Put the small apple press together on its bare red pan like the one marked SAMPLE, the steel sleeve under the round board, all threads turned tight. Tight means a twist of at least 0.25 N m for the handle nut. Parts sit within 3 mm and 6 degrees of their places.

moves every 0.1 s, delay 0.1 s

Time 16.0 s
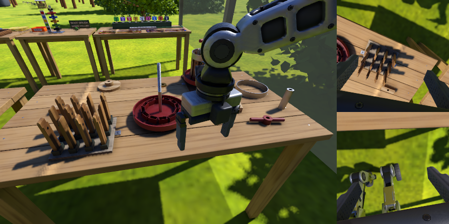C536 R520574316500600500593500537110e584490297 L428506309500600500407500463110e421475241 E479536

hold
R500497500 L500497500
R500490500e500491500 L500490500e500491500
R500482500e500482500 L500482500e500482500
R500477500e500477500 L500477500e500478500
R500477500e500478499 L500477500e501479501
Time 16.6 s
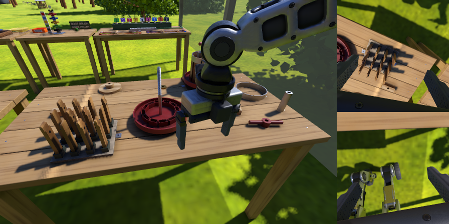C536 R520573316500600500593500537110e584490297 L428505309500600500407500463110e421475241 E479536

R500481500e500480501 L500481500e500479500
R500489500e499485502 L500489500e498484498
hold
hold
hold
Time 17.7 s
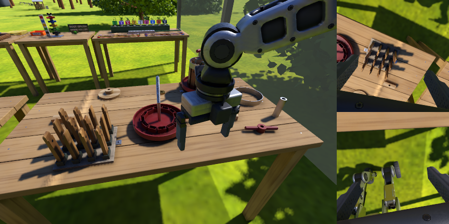C536 R520574316500600501593500537110e584490297 L428506309500600500407500463110e421475241 E479536

R501500501 B510500460
B512499451
R501500500 B514499443
L501500501 B516499436
B517499430
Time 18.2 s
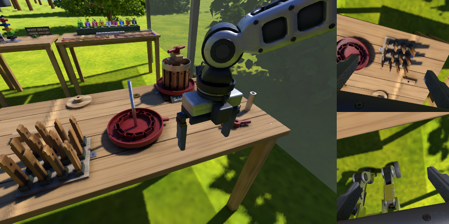C536 R521574316500600501593500537110e582490298 L428506309500600500407500463110e421475238 E479536

B518499425
B519499422
B520499420
B519498420
B519498421
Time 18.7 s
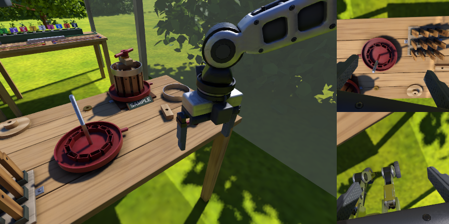C536 R521574316500600500593500537110e582490298 L428506309500600500407500463110e421475238 E479536

B519498424
B518499427
B516499432
B515499439
B513499446
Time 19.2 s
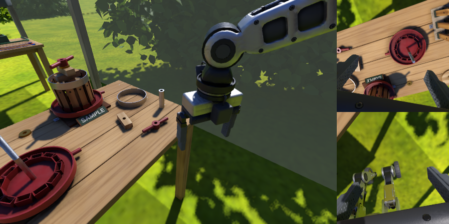C536 R521574316500600500593500537110e583490298 L428506309500600500407500463110e421475239 E479536

B511500454
B509500464
B506500474
R499500500 L499500499 B504500484
hold
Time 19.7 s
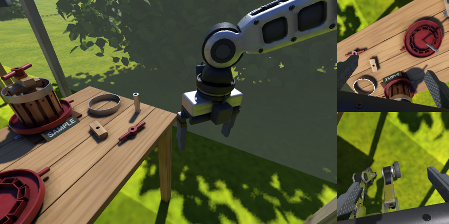C536 R521574316500600500593500537110e584490297 L428506309500600500407500463110e421475241 E479536

L499499499 B502500506
B505500519
B509500531
R498500501 L498501501 B512500541
L498501500 B515501551
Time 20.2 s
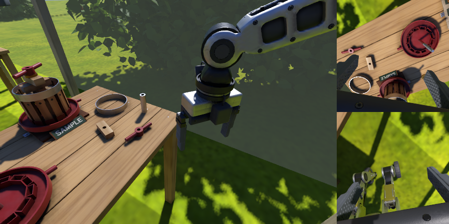C536 R520574316500600500593500537110e584490297 L428505309500600500407500463110e421475241 E479536

B517501560
B520501567
B521501572
L500500500 B522502576
R499500500 L499500499 B522502578
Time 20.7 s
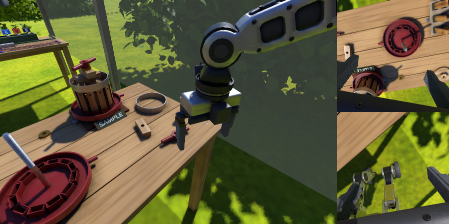C536 R520574316500600500593500537110e583490297 L427506309500600500407500463110e420475241 E479536

B523502578
B522501575
B521501571
B519501566
B516501558
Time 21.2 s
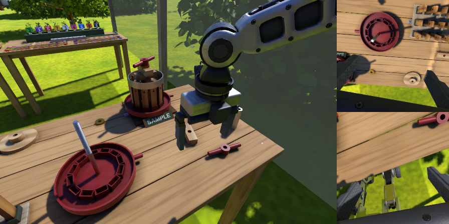C536 R520574316500600500593500537110e583490297 L427506308500600500407500463110e420475240 E479536

B514501549
B511501539
R501500500 L501500500 B508500528
L501500501 B504500516
R502500499 L503499501 B504500505
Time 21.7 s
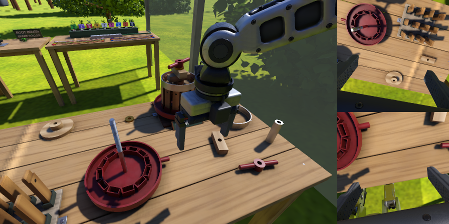C536 R520574316500600500593500537110e584490297 L428506309500600500407500463110e421475241 E479536

L502499500 B511500500
B519500499
B520500500
hold
hold
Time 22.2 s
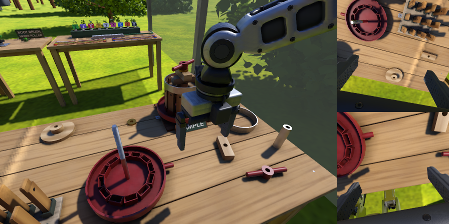C537 R521574316500600500593500537110e584490296 L428506309500600500407500463110e421475240 E479536

L502498496
hold
hold
hold
hold
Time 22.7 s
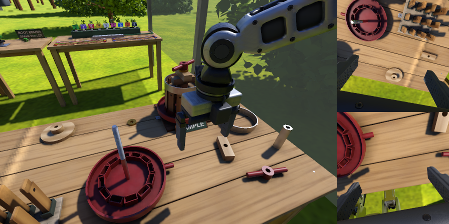C536 R520574316500600500593500537110e584490297 L428506309500600500407500463110e421475241 E479536

E503502
E520515
E546534
E566549
E566549
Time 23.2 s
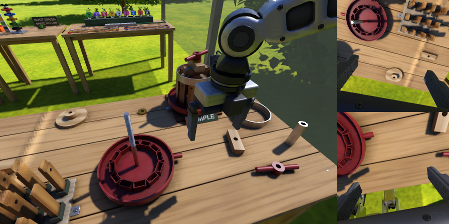C543 R533571313500600500597500523110e593488285 L441503319500600500403500477110e424472253 E487543

E546533
hold
hold
hold
hold
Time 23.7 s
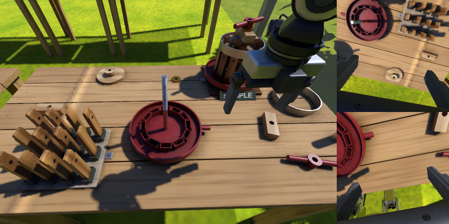C549 R547569308500600500600500507110e601485270 L456500329500600500400500493110e429469266 E497549

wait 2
R509500499497507501460 L494516500e485505501
R519500497495513502460 L488532500e469511502
R524500497494516503460 L484543501e460518505
R525500497493517503489 L482547501e462520505
R525500497492518502500 L481550501e467520502
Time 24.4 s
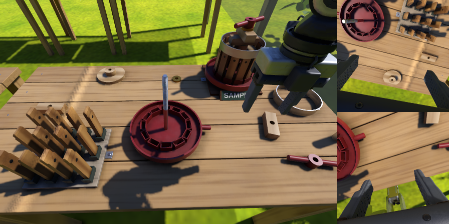C549 R555569307496600493599503488064e609490265 L451515329500600500400500493110e414476268 E497549

R524500498493518502500 L481550500e468523503
R524500498493518503500 L481550500e470525504
R525500497493517503500 L481549500e472528505
R525500497493517502500 L483544500
R524499498493517502500 L486536501
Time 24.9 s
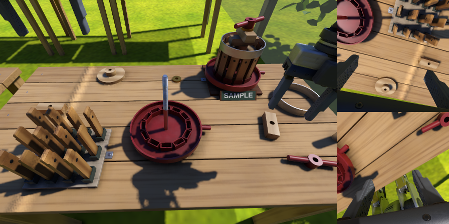C549 R568569305487598483589504456064e617497258 L441542329500600500400500493110e399489269 E497549

R524499498493517502500 L492521500
R524500497493517503500
R524500498493518503500 L500500500
R524500499494518504500
R524499499496517505500
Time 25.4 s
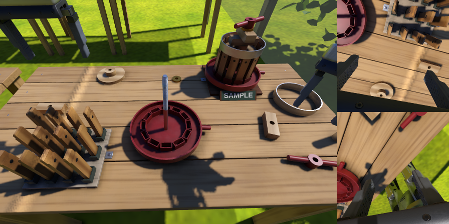C549 R583568304473593477567501426064e623505251 L438549329500600500400500493110e397492269 E497549

R523499499497517506500
R523499499498517506500
R523500500498517507500
R521500500497516506500
R519500500497514505500
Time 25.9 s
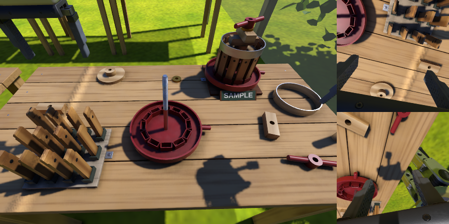C549 R594568304456588483543504410064e628516242 L438549329500600500400500493110e397492269 E497549

R517499500498512504500
R516499501499511505500
R518500501499514505500
R521502501498516506500
R523503501498517507500
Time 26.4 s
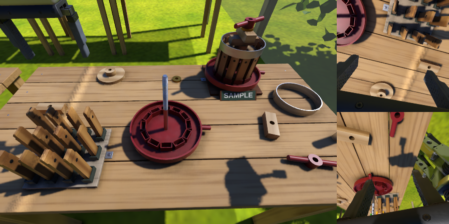C549 R604568305445583493518504402064e627512237 L438549329500600500400500493110e397492269 E497549

R524504501498517507500
R523505501498518507500
R523506501499518507500
R522508502501517506500e502508491
R521509503503517506500e502510488
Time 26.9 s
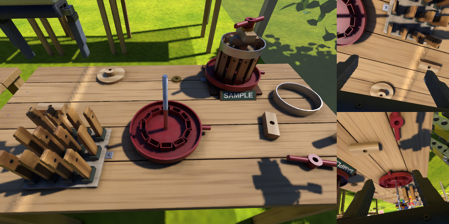C549 R617571305434574513482501402064e627512234 L438549329500600500400500493110e397492269 E497549

R520510503504517506500e502510488
R521510503504518506500e501509487
R520512503504518506500e501510488
R521514502504517506500e501510490
R521514502504517506500e501513489
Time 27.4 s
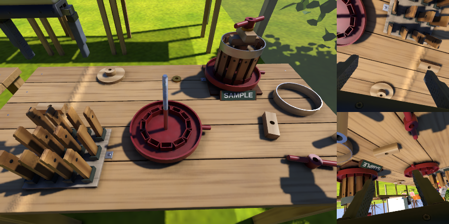C549 R628577307434564541451505413064e628518227 L438549329500600500400500493110e397492269 E497549

R521515503504517506500e501520487
R521515503504518506500e501523486
R522515502504518506500e501526486
R522515501503517506500e499526486 Le500500500
R522516502503517506500e497525489
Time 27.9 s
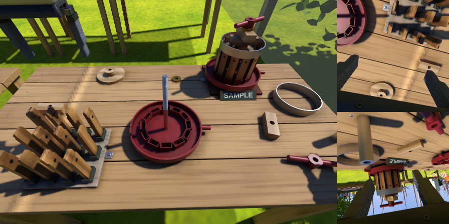C549 R639584308444554563427503432064e628530220 L438549329500600500400500493110e397492269 E497549

R522516502503515505500e497523492
R521515501503511504500e497520497
R512509500502506502500e499511500
R504503500e500505500
Re500501499
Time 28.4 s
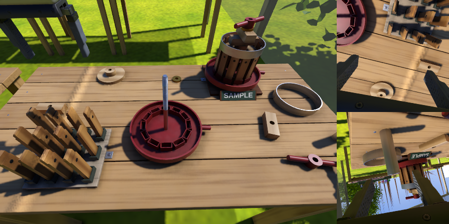C549 R648591309454546576415500448064e627539219 L438549329500600500400500493110e397492269 E497549

hold
hold
R494505509e501505505
R488511518e501511509
R486514523e499514509
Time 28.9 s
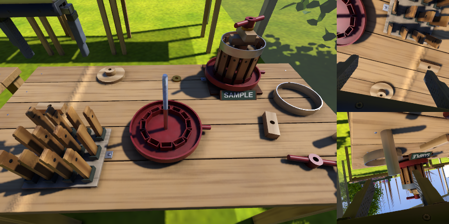C549 R646593311454547575415500448064e628541221 L438549329500600500400500493110e397492269 E497549

R487515522e499515510
R488513520e499512510
R489511518e500509511
R493507512e499507506
R497503505e499506502
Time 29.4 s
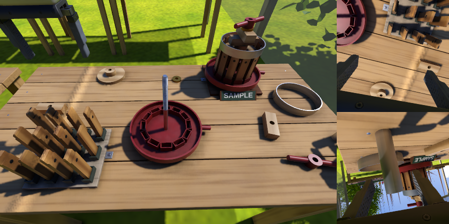C549 R640599322454547575415500448064e627547226 L438549329500600500400500493110e397492269 E497549

hold
R500500500
hold
R500500500500500500460
R500500500500500500460
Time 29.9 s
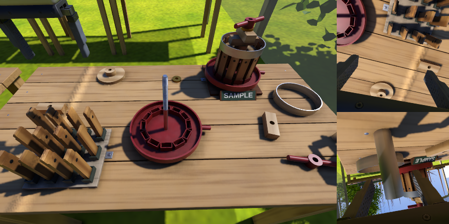C549 R639600323454547575415500448062e627548226 L438549329500600500400500493110e397492269 E497549

R500500500500500500460
R500500500500500500469
hold
hold
R496496499500499500500
R490488496500498500500e498503489
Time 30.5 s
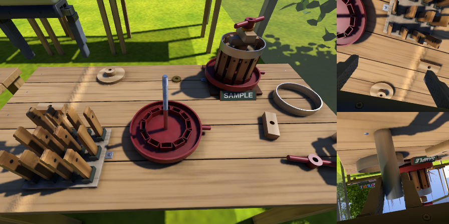C549 R639599323453547575415500447027e627547225 L438549329500600500400500493110e397492269 E497549

R479482491500495500500e496503481
R465481484500491500500e495501476
R455482481500489500500
R452483480500489501500
R452481480500488501500
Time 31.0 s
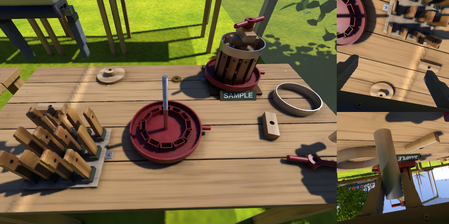C549 R623591316444547568422500437027e624547213 L438549329500600500400500493110e397492269 E497549

R453479481500488501500
R453477484500488500500e495498485
R454475486500488500500
R455472488500488501500
R457470490500488501500
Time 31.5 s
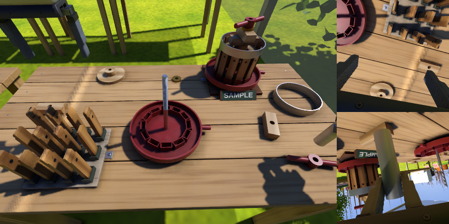C549 R595577306430547553440500420027e623545206 L438549329500600500400500493110e397492269 E497549

R458467493501487500500
R459466495500487500500
R459465497500488501500e506498515
R459466498500489501500
R460466501501489501500
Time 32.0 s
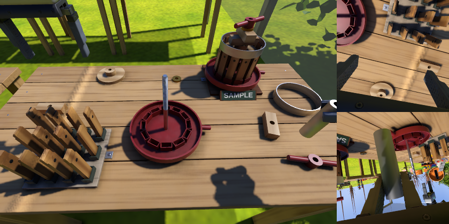C549 R573560303420547536459500409027e625542212 L438549329500600500400500493110e397492269 E497549

R459468504500488500500
R458469507500488500500
R458470509500488501500
R463474510500490501500
R472480509500493500500
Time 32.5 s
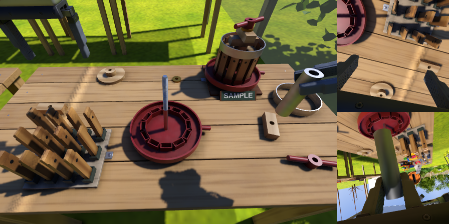C549 R553545306414547519478500402027e629534234 L438549329500600500400500493110e397492269 E497549

R478485508501494500500
R482488507501495501500
R476488509500494501500
R466485513500491500500
R457485516500489500500
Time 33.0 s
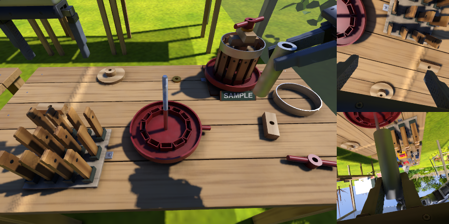C549 R539537311412547509490500400027e627527252 L438549329500600500400500493110e397492269 E497549

R453488516500488500500
R452494515500488500500
R452499515501489500500
R452503515501489501500
R452507514500489501500e463507547
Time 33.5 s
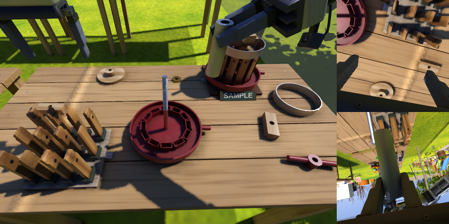C549 R511533320413547487515500401027e613519280 L438549329500600500400500493110e397492269 E497549

R455509513500490500500e461514543
R461508511500491500500e462516536
R473505507500494500500e472513524
R488503503e489507509
hold
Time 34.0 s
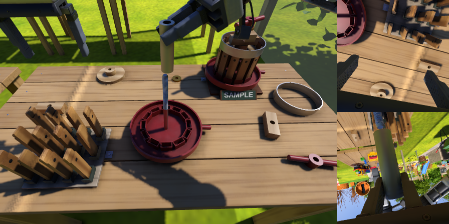C549 R494537324415547475528500404027e597525296 L438549329500600500400500493110e397492269 E497549

hold
hold
R501504500500499501500
R502509501499499501500
R502512501499500501500
